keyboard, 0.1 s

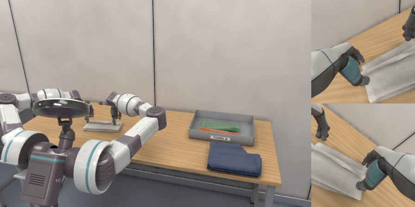R -322 932 1865, -5 100 2, 14 -1 99, 71, tips 21 12 153, 30 103 154, 6 103 154. L -539 934 1912, 8 100 1, -14 2 -99, 60, tips 22 -18 153, 30 -98 155, 6 -99 154. Base. Camera 1799, -1 40 92, 100 2 0

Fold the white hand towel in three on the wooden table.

R> f2 x16 thumb 0 2 0 index 0 -1 0 L> f2 x7 index 0 1 0 middle 0 1 0
